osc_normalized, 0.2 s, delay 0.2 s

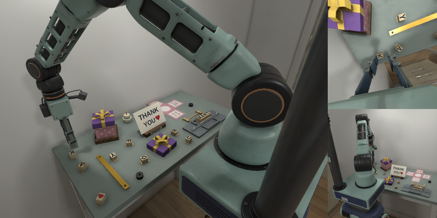R 543 266 907, -1 -1 -100, -100 10 1, 35. Base. Camera -98 383 1358, 63 -58 -51, -69 -73 -3

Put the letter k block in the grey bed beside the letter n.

[0.011, 0.010, -0.049, 0.000, 0.000, 0.000, 0.50, 0.000, 0.000, 0.000]
